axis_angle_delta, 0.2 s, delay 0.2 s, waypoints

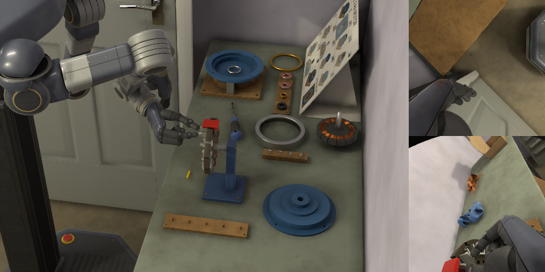R 448 -67 1006, 99 -2 -13, -5 -96 -26, 1, tips 15 35 124, 16 58 126, 6 43 75, -10 40 66, -21 39 59. L 188 423 742, -71 19 -68, -69 1 73, 96, tips 15 12 123, 21 -106 124, 4 -106 125, -12 -107 122, -28 -104 102. Base. Camera 719 -1451 2082, -14 78 -61, 99 17 0

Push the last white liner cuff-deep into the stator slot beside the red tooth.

right position: 0.9 0.0 0.0; rotation: -0.25 0.72 0.64 0.9; thumb: 0.0 0.6 -0.2; index: 0.0 -0.7 -0.2; middle: 0.0 0.0 -0.2; ring: 0.0 0.0 -0.1; little: 0.1 0.0 0.0
left position: 0.0 0.0 0.0; rotation: 0.99 -0.14 0.00 0.1
base: 0.0 0.0 0.0
